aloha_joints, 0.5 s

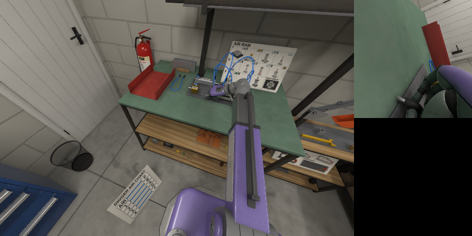R joints -4 98 157 47 -79 -108, 733 192 834, 45 20 -87, -21 97 11, 0, tips 18 34 104, 19 59 104, 6 36 86, -8 31 78, -18 32 70. Torso joints 420. Base. Head 20 50. Camera 28 198 1396, 60 22 -77, 34 -94 0
[-0.074, 1.703, 0.157, 0.828, -1.370, -1.889, 0.00, 0.018, 0.034, 0.104, 0.019, 0.059, 0.104, 0.006, 0.036, 0.086, -0.008, 0.031, 0.078, -0.018, 0.032, 0.070, 0.420, 0.000, 0.000, 0.000, 0.350, 0.874]

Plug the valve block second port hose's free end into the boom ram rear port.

[-0.074, 1.703, 0.157, 0.828, -1.370, -1.889, 0.00, 0.020, 0.055, 0.091, 0.023, 0.040, 0.089, 0.006, 0.033, 0.078, -0.008, 0.029, 0.071, -0.016, 0.030, 0.062, 0.420, 0.000, 0.000, 0.000, 0.350, 0.873]
